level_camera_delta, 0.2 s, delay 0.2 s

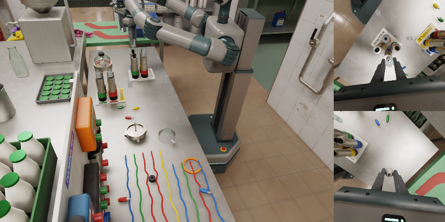R -316 630 1743, 0 100 0, -69 0 73, 31. L -211 624 1501, 1 100 0, -47 0 -88, 28. Base. Camera 888, 2 64 77, 100 -4 0

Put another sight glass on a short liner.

R500500500500500500495 L492523517500500501496 B500500500
